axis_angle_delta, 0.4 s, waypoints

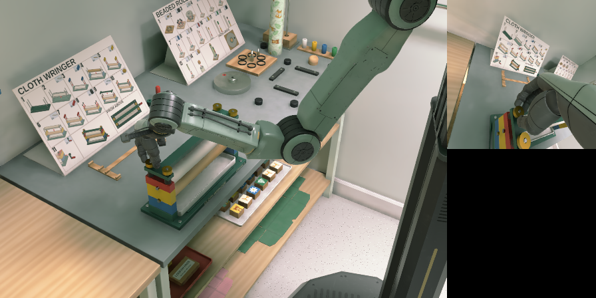R 642 127 197, 1 0 -100, 57 -82 1, 14, tips 9 38 147, 32 71 149, 8 71 149, -14 52 68. Base. Camera 206 1189 1119, 17 -77 -62, -98 -22 0

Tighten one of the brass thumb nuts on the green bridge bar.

position: 0.1 0.1 0.1; rotation: 0.18 0.21 -0.96 0.6; gripper: 1.7; thumb: 0.0 -0.1 0.0; index: 0.0 0.2 0.0; middle: 0.0 0.2 0.0; ring: 0.0 -0.1 0.1
base: 0.0 0.0 0.0
